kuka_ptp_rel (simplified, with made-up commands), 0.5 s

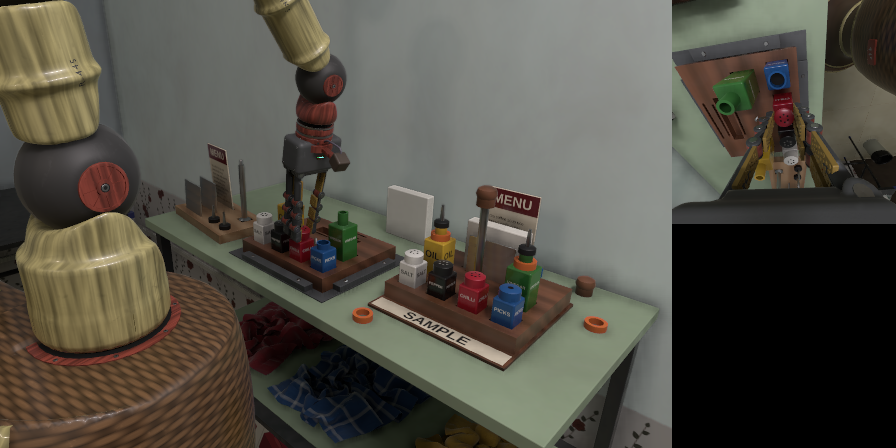R joints 9 -8 39 113 20 36 -97, 440 -9 100, 5 20 -98, -95 31 1, 30. Torso joints 213. Base. Camera -282 -547 460, 78 50 -37, 54 -84 1

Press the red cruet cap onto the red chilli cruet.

PTP_REL {A1 -8.09, A2 2.81, A3 -2.31, A4 -0.42, A5 -19.52, A6 -0.26, A7 24.03}
GRIP(20.7)
